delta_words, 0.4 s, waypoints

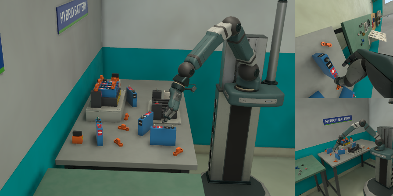R 97 652 1512, -48 84 26, -6 26 -96, 27, tips 15 17 125, 15 76 126, 6 44 74. Base. Camera 798, 1 35 94, 100 -3 0

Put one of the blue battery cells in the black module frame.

R left 1 down 54 tipaway 0 close 1t500500500i500500500m500500501 B500500500
